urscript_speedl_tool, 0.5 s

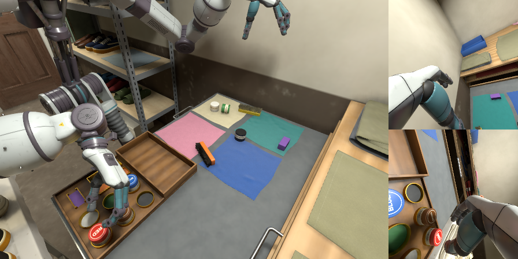R -260 493 248, -32 73 -60, 88 -1 -48, 55, tips 22 21 153, 30 96 155, 6 96 155. L 272 187 812, 17 98 -5, -94 18 29, 119, tips 21 14 152, 30 -130 154, 6 -130 154. Base. Camera 606, -1 64 77, 100 2 0

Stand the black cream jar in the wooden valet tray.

speedl(in_tool([0.139, 0.071, -0.140, -0.11, 0.01, -0.14]), a=5) # right
rq_move(138) # right
set_thumb([0.000, 0.000, 0.000]) # right
set_index([0.000, 0.000, 0.000]) # right
set_middle([0.000, 0.000, 0.000]) # right
speedl(in_tool([0.000, 0.000, 0.000, 0.00, 0.00, 0.00]), a=5) # left
rq_move(0) # left
set_thumb([0.000, 0.000, 0.000]) # left
set_index([0.000, 0.000, 0.000]) # left
set_middle([0.000, 0.000, 0.000]) # left
set_base([0.000, 0.000, 0.000])
